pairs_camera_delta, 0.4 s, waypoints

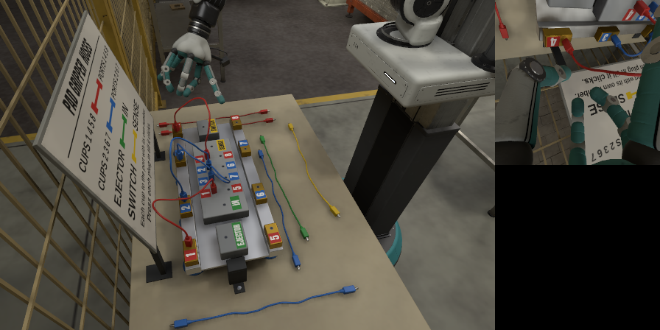R -184 -206 824, -34 92 19, -40 4 -92, 36, tips 0 -27 146, 112 -36 130, 15 21 146, -15 21 146, -112 -37 130. Base. Camera 668, 1 -69 -73

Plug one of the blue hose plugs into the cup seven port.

position x=+147 y=+27 z=-9 rotation rx=+8.2 ry=-4.1 rz=-24.6 grip=+1 thumb thumb_x=+0 thumb_y=+0 thumb_z=+0 index index_x=+2 index_y=-1 index_z=-2 middle middle_x=+0 middle_y=+0 middle_z=+0 ring ring_x=+0 ring_y=+0 ring_z=+0 little little_x=-2 little_y=+0 little_z=-2 | base forward=+0 left=+0 turn_left=+0.0
